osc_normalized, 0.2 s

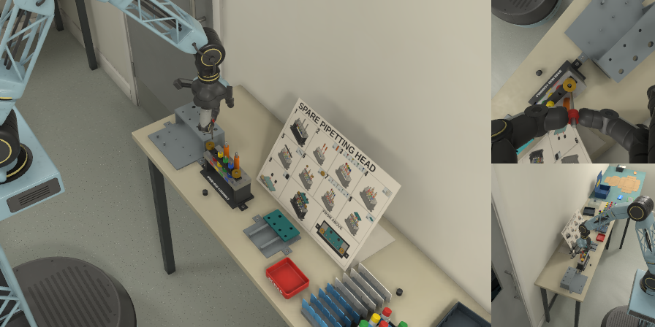R 627 -146 211, 3 2 -100, 75 66 4, 9, tips 0 -17 157, 30 103 173, 0 15 159, -30 98 175. Base. Camera -86 -1351 1509, 39 57 -72, 82 -57 0

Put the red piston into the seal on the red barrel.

[-0.018, -0.105, -0.066, 0.004, -0.001, -0.149, 1.00, 0.000, 0.000, 0.000, 0.000, 0.000, 0.000, 0.000, 0.000, 0.000, 0.000, 0.000, 0.000, 0.000, 0.000, 0.000]
